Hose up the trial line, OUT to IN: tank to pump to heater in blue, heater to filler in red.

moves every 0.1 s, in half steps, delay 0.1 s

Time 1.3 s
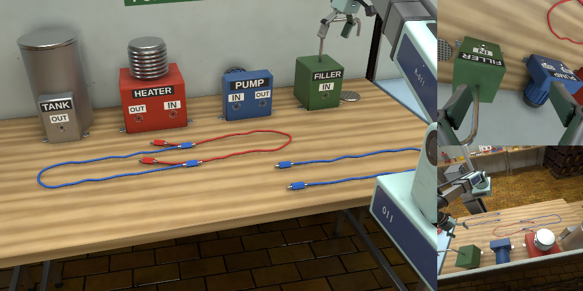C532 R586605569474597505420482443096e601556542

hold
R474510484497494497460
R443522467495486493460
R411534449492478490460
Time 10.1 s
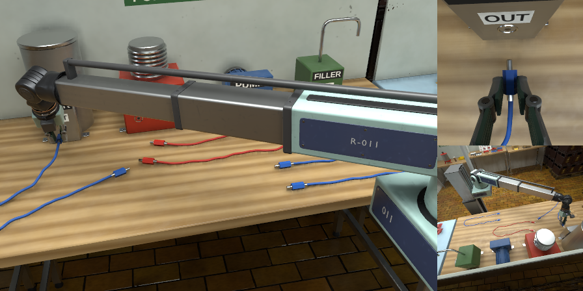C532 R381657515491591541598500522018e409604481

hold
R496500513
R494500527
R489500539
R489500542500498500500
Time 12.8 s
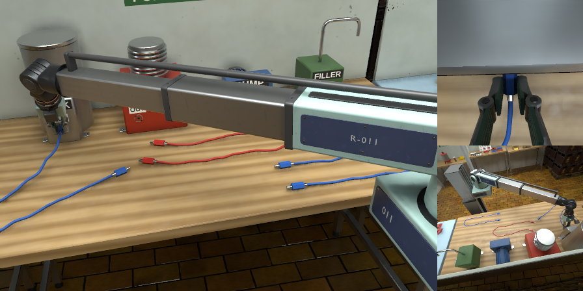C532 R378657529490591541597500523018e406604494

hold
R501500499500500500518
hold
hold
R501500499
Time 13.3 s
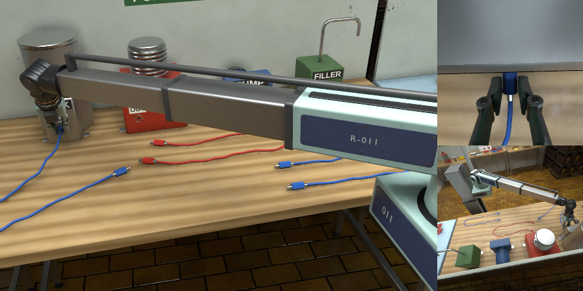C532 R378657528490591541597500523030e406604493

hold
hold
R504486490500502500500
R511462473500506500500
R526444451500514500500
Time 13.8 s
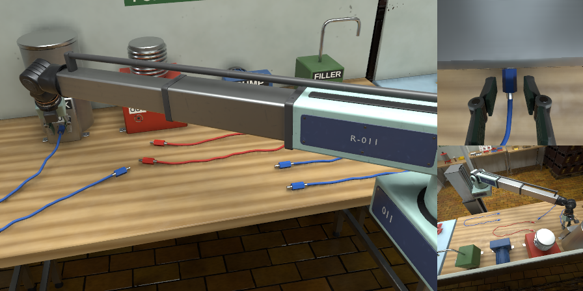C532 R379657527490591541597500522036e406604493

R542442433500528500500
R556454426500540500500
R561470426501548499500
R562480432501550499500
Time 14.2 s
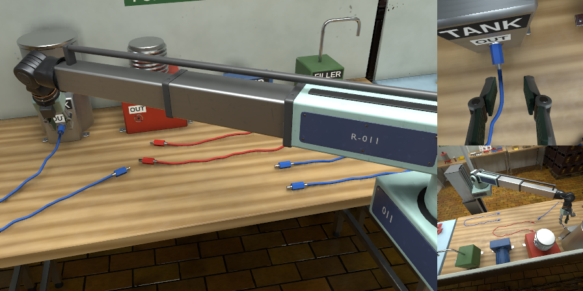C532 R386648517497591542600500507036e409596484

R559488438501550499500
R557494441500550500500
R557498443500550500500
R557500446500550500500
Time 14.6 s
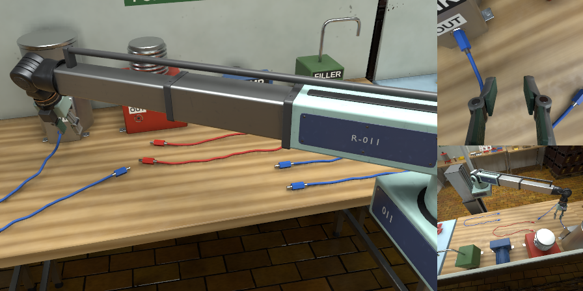C532 R396646506509590542598500478036e413594474

R557502446501550499500
R557504443501550499500
R559506440501548499500
R565508437500548500500
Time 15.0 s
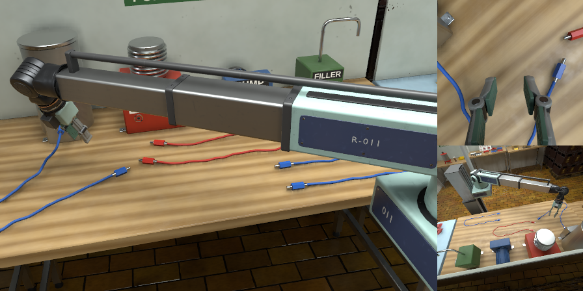C532 R405646497521590538587500451036e416594467

R569512433500548500500
R565522437500542500500
R553536448499534499500
R537538466499522499500
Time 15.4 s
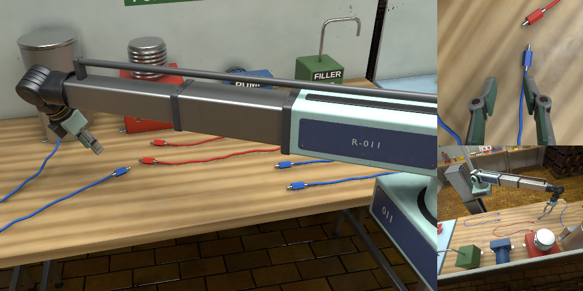C532 R416649487530590532572501430036e422596460

R520528481
hold
hold
hold
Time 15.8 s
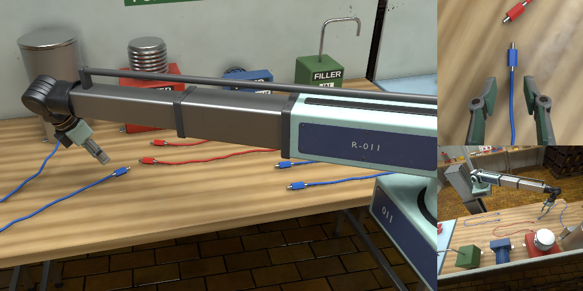C532 R420653483533590529567500425036e424600458

hold
R513516509500504500500
R528532520500508500500
R537550525500510500500
R537556525500510500500
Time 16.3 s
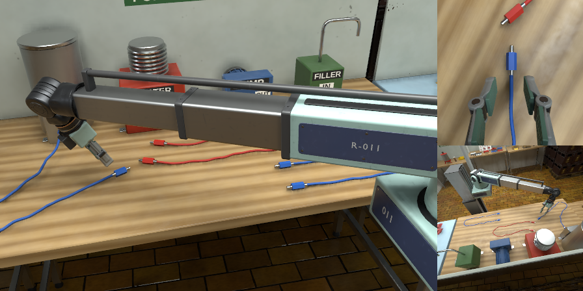C532 R422656485533590528565500424036e426602459

R529556521
R522550517
R516542512
R512534508
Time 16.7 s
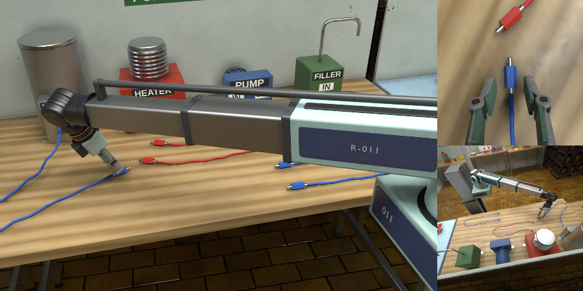C532 R427665489534590527562500422036e430610463

R506524505
R503514503
hold
hold
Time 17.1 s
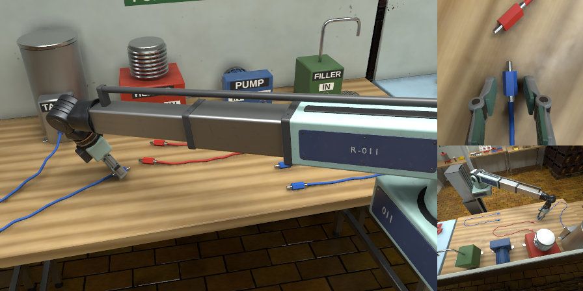C532 R428669489534590527562500422036e431614464

R500500500500500500464
hold
hold
hold
hold
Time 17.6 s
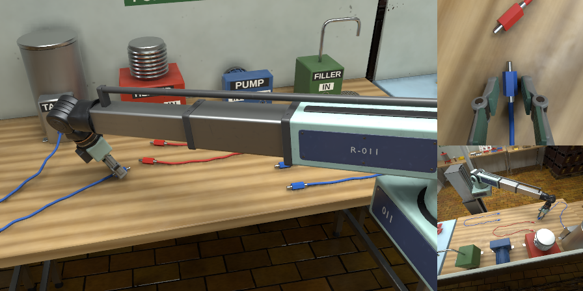C532 R428669489534590527562500422021e431615464

hold
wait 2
R501468501
R507436504500498500500
R528408514500492500500
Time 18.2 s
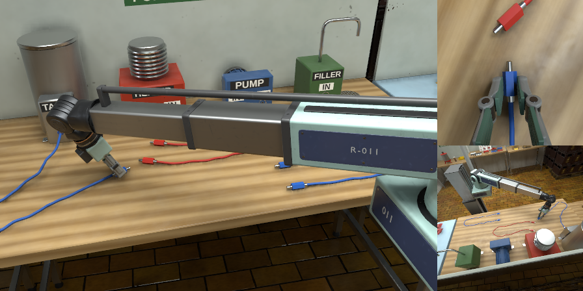C532 R428668489534590527562500422018e431614464

R551402527500482500500
R580418543500474500500
R600438553500468500500
R616466559500464500500
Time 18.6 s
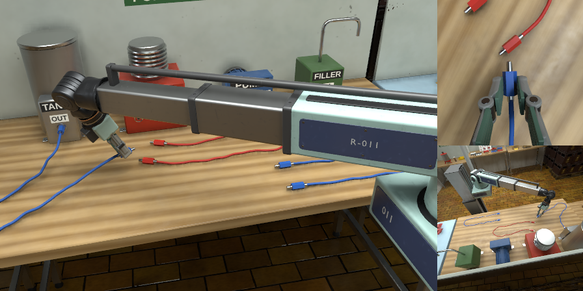C532 R435653493532590529568500427018e439601466

R622484565501460499500
R624498566501458499500
R622502565501454499500
R621504563500454500500
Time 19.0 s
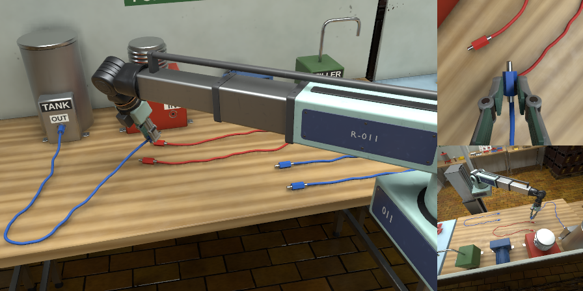C532 R454649504525590536582500443018e462597471

R619504562501452501500
R619506562501452501500
R619506562500452500500
R621506563500452500500
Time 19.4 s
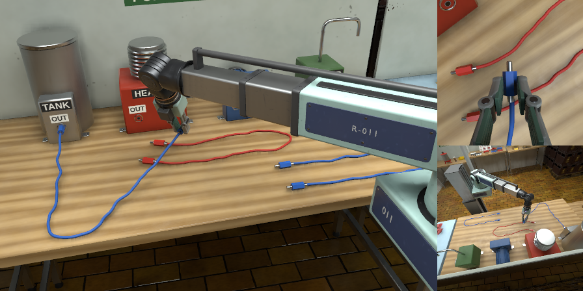C532 R474650514514590541595500467018e486597476

R621504566500452500500
R621506566501454499500
R619506568501458499500
R612510569501462499500
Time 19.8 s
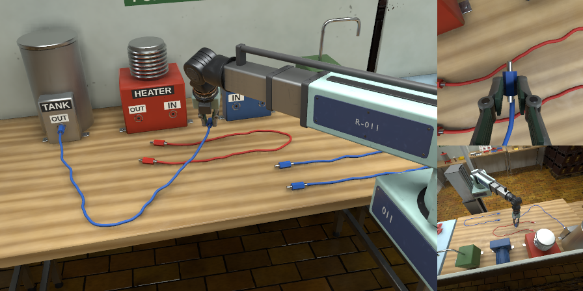C532 R494651525502590543600500494018e510598483

R603514574500466500500
R583518575500472500500
R562522575500476500500
R536526570
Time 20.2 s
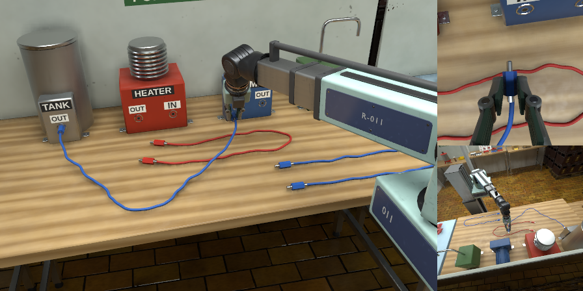C532 R511653537493590543599500514018e530600493

R516526563501492499500
R502518542
R498510523
hold
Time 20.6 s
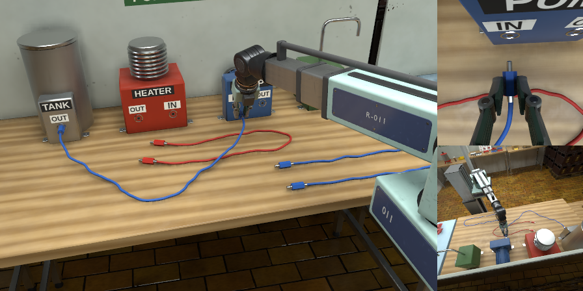C532 R515657548491590543598500521018e534603503

hold
hold
R498500517500498500500
R497500533
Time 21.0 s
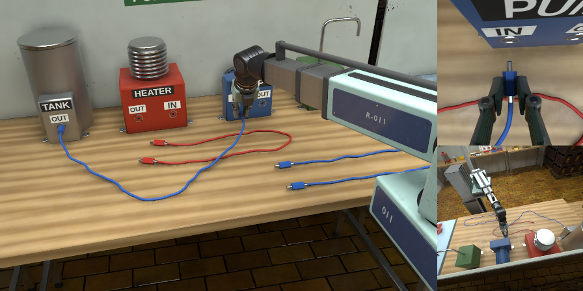C532 R515657549491590543598500521018e534604503

R495500541
R495500536
R493498529
R494498524
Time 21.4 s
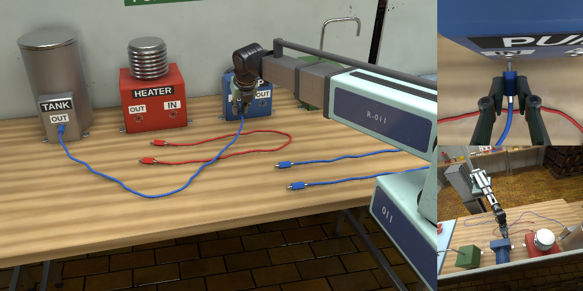C532 R515657555491590543598500522018e533604509

R494500524
R495500523
R494500527
R493500529
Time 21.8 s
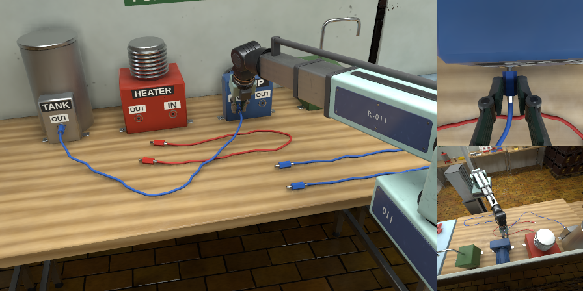C532 R514657558491590542598500522018e532604512

R493502531
R493502534
R493502531
hold
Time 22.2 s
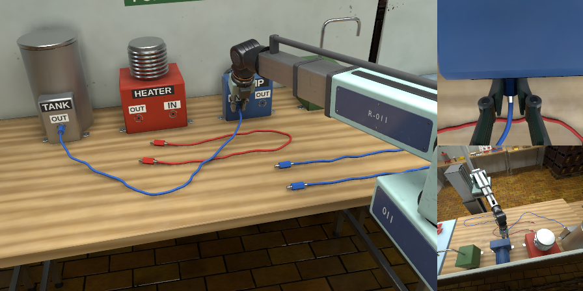C532 R514657559491591541598500522018e531604515

hold
R497500516
R499500504
R500500500
R501500496
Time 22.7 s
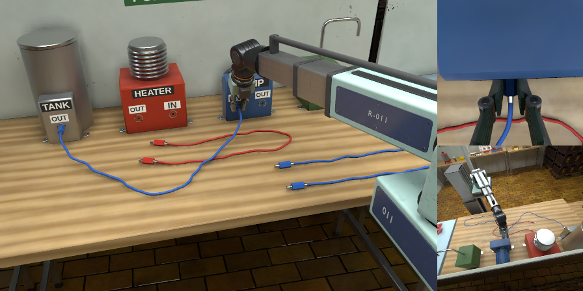C532 R514657559491591541598500522018e531603515

hold
hold
hold
R503500497500500500518
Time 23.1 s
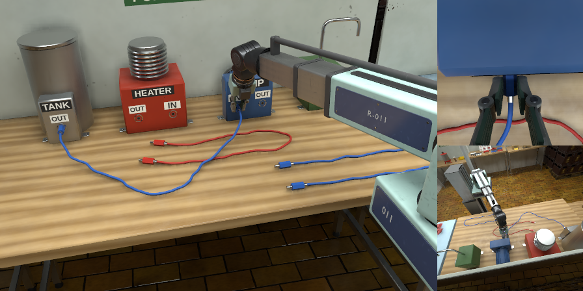C532 R514657559491590543598500522018e532604514

hold
hold
hold
R500496497
R505476480500496500500
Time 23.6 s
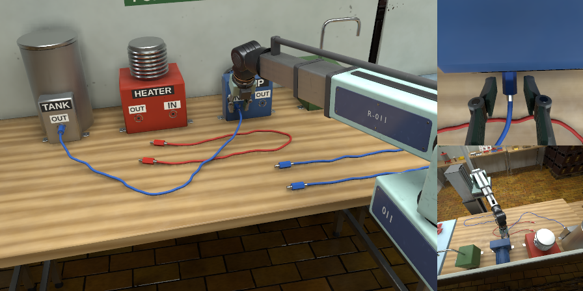C532 R514657559491590543598500522036e532604513

R512456460500492500500
R523448442500478500500
R531454433500466500500
R535468432500456500500
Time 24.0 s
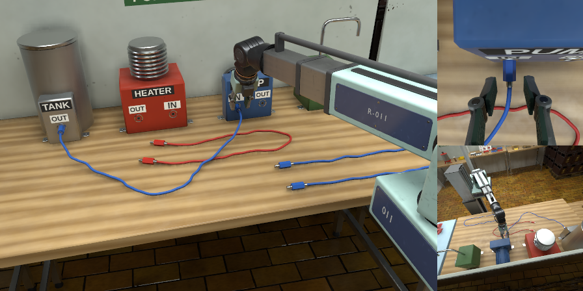C532 R515652554489590542596500526036e535599508

R536478433500452500500
R535486435500450500500
R534494439500450500500
R534498442499450501500
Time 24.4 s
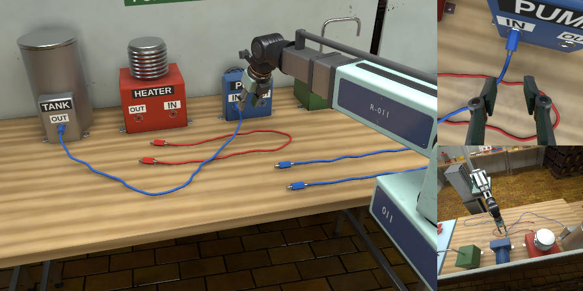C532 R521647543478590538586500550036e546595499

R531500445500450500500
R531500447500450500500
R530502449500450500500
R532504450500450500500
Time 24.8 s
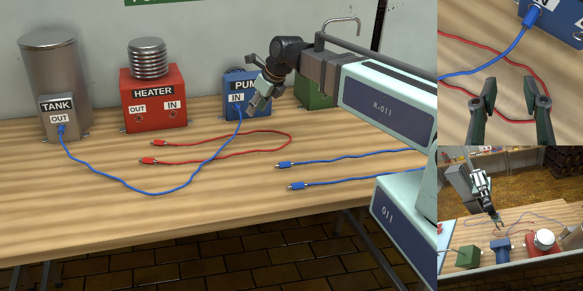C532 R527647533468590530569500573036e556595494

R530504452500450500500
R530504452500450500500
R530504452500450500500
R530504449500450500500
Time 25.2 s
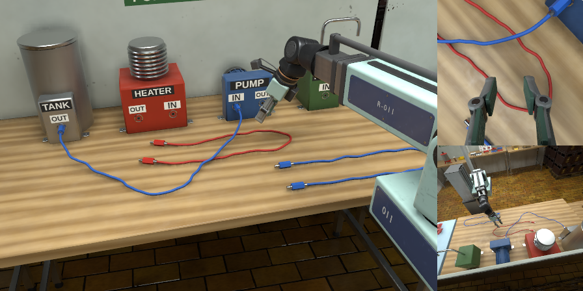C532 R532648525461590520545500589036e564595491

R531504447500450500500
R533506446500450500500
R536506446500450500500
R538508443499450499500
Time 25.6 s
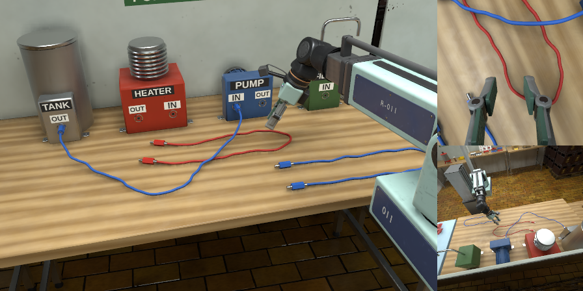C532 R537648517457590508518500598036e570596488

R539510439499450499500
R541514434499450499500
R542520433500452500500
R538532440500458500500
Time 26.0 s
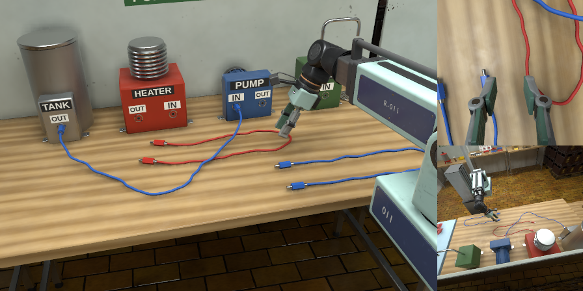C532 R544650507457590496490500599036e576597485

R532540450500468500500
R521534471
hold
hold
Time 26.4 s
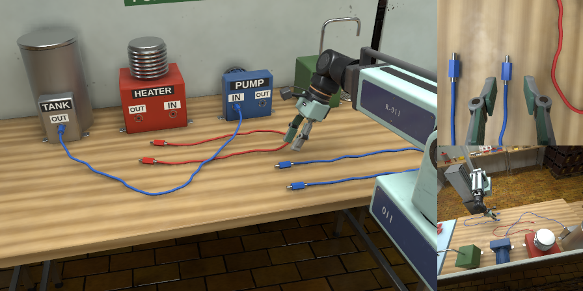C532 R549655498458590487470500595036e580602481

hold
hold
R493520496501494496500
R485542492502488491500
R480556490502486491500
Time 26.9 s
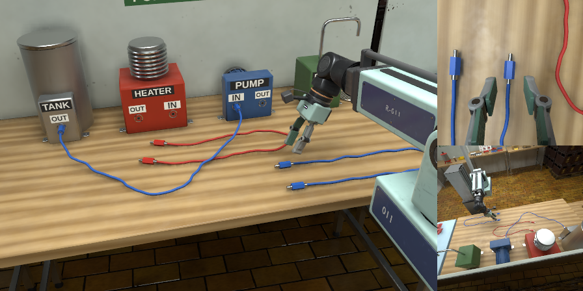C532 R550657497459590486468500595036e580603481

R480556493501490493500
R484546494
R488538495
R493524496
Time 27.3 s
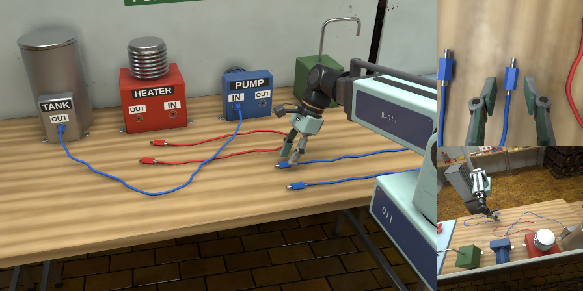C532 R546666496464592485462500593036e575609481

R497516497
hold
hold
hold
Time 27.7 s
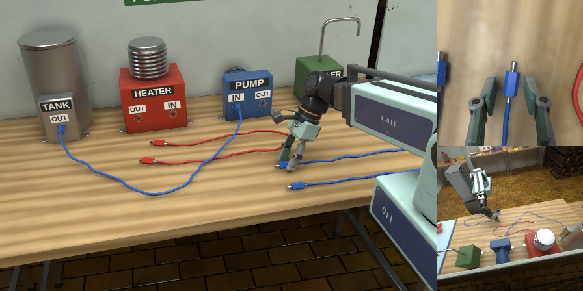C532 R546669496464592485462500593036e574612481

R500500500500500500464
hold
hold
hold
hold
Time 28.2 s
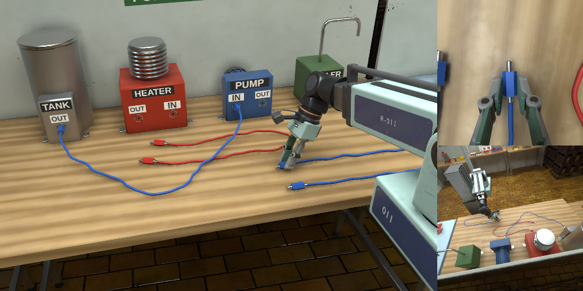C532 R546669496464592485462500593018e574612481

hold
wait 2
R499468501
R499436504500502500500
R498416514500514500500
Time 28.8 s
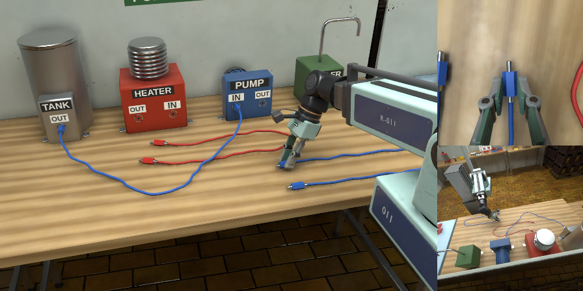C532 R545667496464592485462500593018e574611481

R497420524500528500500
R495436538500540500500
R494450548500546500500
R493464556500548500500
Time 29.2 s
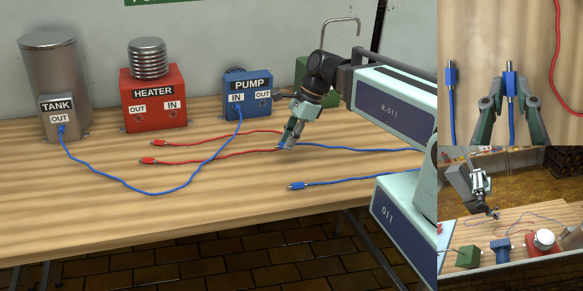C532 R545654500462592491477500597018e574600481

R493474558501548501500
R493484558501548501500
R493492556500550500500
R493496553500550500500
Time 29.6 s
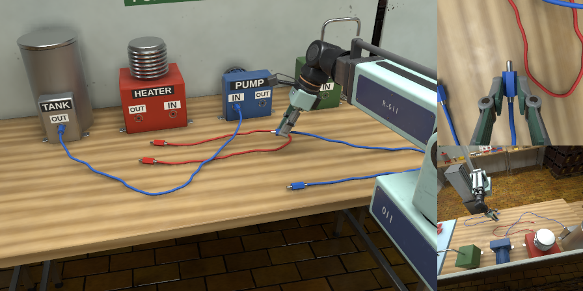C532 R544650509461592502505500600018e574596484

R494498551500550500500
R495500550501548499500
R495502550501548499500
R494504548500548500500
